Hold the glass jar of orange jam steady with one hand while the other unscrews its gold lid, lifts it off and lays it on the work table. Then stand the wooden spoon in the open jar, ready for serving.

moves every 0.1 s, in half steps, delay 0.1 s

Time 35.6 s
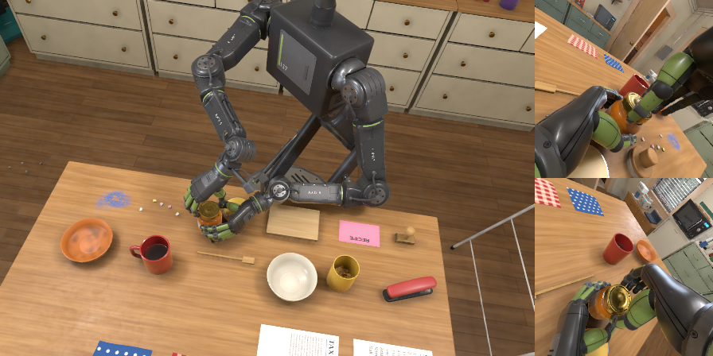C554 R472759406500600500410500457058t515507624i521580626m504580625r487580622l472581610e470706491 L473772407405526517517500599060t514488624i523415625m505413625r488411621l472398603e598760428

Ri500501500m500495500r500495500l500496500
Rt500507500i500497499m500498499l500496500
Rt502532496i500484498m500493498
Rt504552485i499473494m501487496
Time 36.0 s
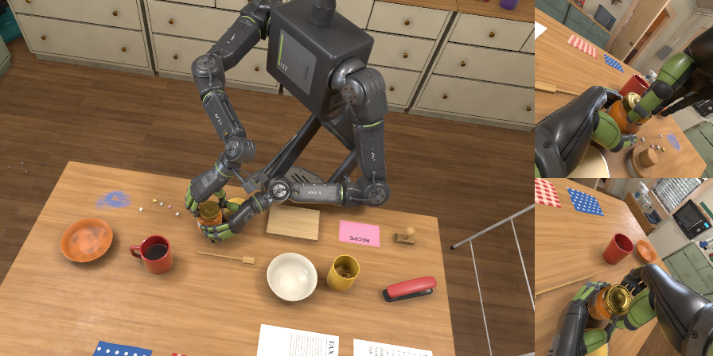C554 R472759406500600500410500456056t515506624i521580625m504575626r487573622l472576610e470706491 L473772407405526517517500599060t514489624i523415625m505413625r488411621l472398603e598760428

Rt506560476i499467491m501482494
R500496502498498500500i499466490
R500496502498482500500t507558475i499463489m501478493r500496500l500496500
R500496502500460500500i498463488 Lt501442476r502511500
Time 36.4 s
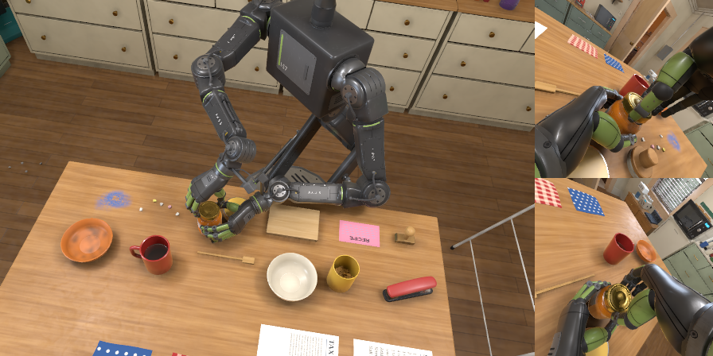C554 R473759406500600500410500456051t514512624i522579625m504576626r487572622l472574610e470706491 L473772407405526517517500599060t515488624i523415626m505412625r488411621l472398603e598760428

R499498504500440500500m501477492
R499498504500426500500
R501498506500422500500e454496542
R503498506500422498500
